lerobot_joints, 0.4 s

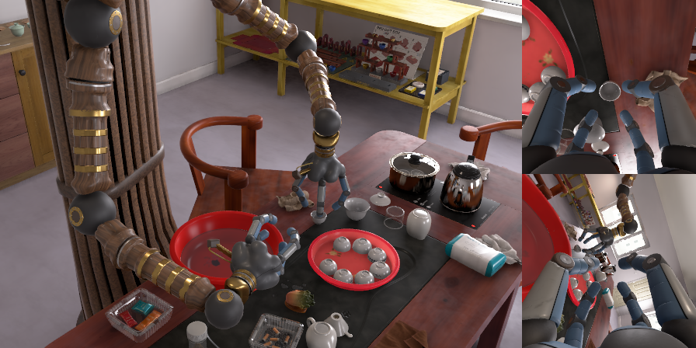R joints 85 20 -77 81 109 -101 -27, 537 -207 222, 0 100 1, 92 0 38, 54, tips 0 -37 179, 37 0 179, 0 36 179, -38 0 179. L joints 58 56 -114 109 49 -82 80, 525 180 74, 0 0 -100, -95 -30 0, 72, tips 0 46 179, 46 0 179, 0 -46 179, -45 0 179. Torso joints 480. Base. Camera 966 -1289 1108, -34 78 -52, 91 41 2
{"right_j1.pos": 85.4, "right_j2.pos": 19.9, "right_j3.pos": -76.8, "right_j4.pos": 81.1, "right_j5.pos": 109.0, "right_j6.pos": -100.6, "right_j7.pos": -26.5, "right_grip.pos": 28, "right_thumb_x.pos": 0.0, "right_thumb_y.pos": -37.2, "right_thumb_z.pos": 179.4, "right_index_x.pos": 36.6, "right_index_y.pos": 0.2, "right_index_z.pos": 178.9, "right_middle_x.pos": 0.4, "right_middle_y.pos": 36.4, "right_middle_z.pos": 179.2, "right_ring_x.pos": -37.6, "right_ring_y.pos": -0.1, "right_ring_z.pos": 179.4, "left_j1.pos": 57.6, "left_j2.pos": 55.6, "left_j3.pos": -114.3, "left_j4.pos": 109.3, "left_j5.pos": 49.2, "left_j6.pos": -82.2, "left_j7.pos": 79.6, "left_grip.pos": 37, "left_thumb_x.pos": 0.0, "left_thumb_y.pos": 45.7, "left_thumb_z.pos": 178.8, "left_index_x.pos": 45.8, "left_index_y.pos": -0.3, "left_index_z.pos": 179.1, "left_middle_x.pos": 0.4, "left_middle_y.pos": -45.7, "left_middle_z.pos": 179.4, "left_ring_x.pos": -45.5, "left_ring_y.pos": -0.3, "left_ring_z.pos": 179.1, "t1.pos": 479.7, "forward.pos": 0.0, "left.pos": 0.0, "turn_left.pos": 0.0}

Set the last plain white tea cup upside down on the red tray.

{"right_j1.pos": 85.4, "right_j2.pos": 20.0, "right_j3.pos": -76.8, "right_j4.pos": 81.1, "right_j5.pos": 109.0, "right_j6.pos": -100.6, "right_j7.pos": -26.5, "right_grip.pos": 28, "right_thumb_x.pos": 0.0, "right_thumb_y.pos": -37.1, "right_thumb_z.pos": 179.5, "right_index_x.pos": 37.3, "right_index_y.pos": 0.2, "right_index_z.pos": 178.8, "right_middle_x.pos": 0.4, "right_middle_y.pos": 36.5, "right_middle_z.pos": 179.2, "right_ring_x.pos": -38.2, "right_ring_y.pos": -0.1, "right_ring_z.pos": 179.4, "left_j1.pos": 57.8, "left_j2.pos": 55.1, "left_j3.pos": -114.9, "left_j4.pos": 108.6, "left_j5.pos": 48.6, "left_j6.pos": -81.5, "left_j7.pos": 79.3, "left_grip.pos": 32, "left_thumb_x.pos": 0.0, "left_thumb_y.pos": 42.7, "left_thumb_z.pos": 177.8, "left_index_x.pos": 40.8, "left_index_y.pos": -0.3, "left_index_z.pos": 177.1, "left_middle_x.pos": 0.4, "left_middle_y.pos": -39.7, "left_middle_z.pos": 177.4, "left_ring_x.pos": -40.5, "left_ring_y.pos": -0.3, "left_ring_z.pos": 177.1, "t1.pos": 479.7, "forward.pos": -0.2, "left.pos": 0.0, "turn_left.pos": 0.0}
